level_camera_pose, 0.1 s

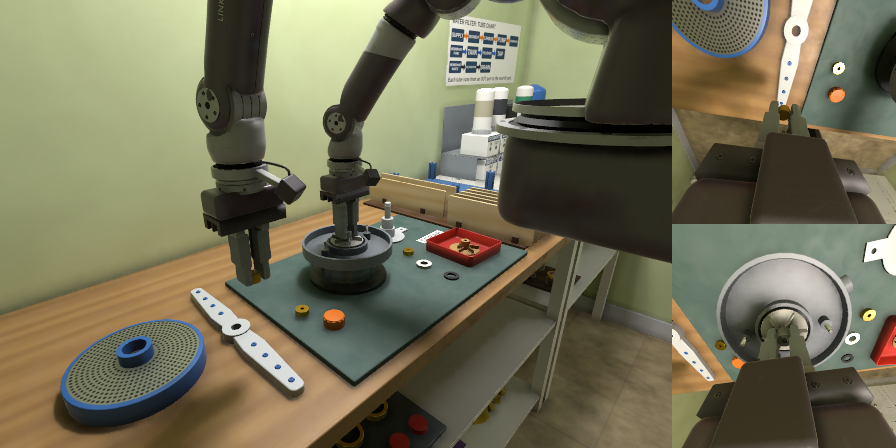R 13 289 715, 0 100 0, 74 0 67, 18. L -123 241 452, 0 100 0, 74 0 67, 17. Base. Camera 1266, -1 36 93, 100 3 0
R503572429500600500574500567018 L469560363500600500574500567017 B500500500

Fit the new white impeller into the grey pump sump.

R503574429500600500574500567009 L469560363500600500574500567007
